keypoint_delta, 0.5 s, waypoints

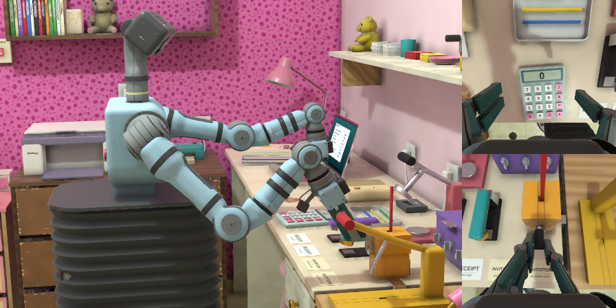R 288 541 1712, 49 87 8, 13 2 -99, 17. L 274 543 2224, 10 99 1, 12 0 -99, 120. Camera 657, 0 19 98, 100 2 0

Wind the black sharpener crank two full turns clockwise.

R500500496503500484498499517 L500500499500501500500500500
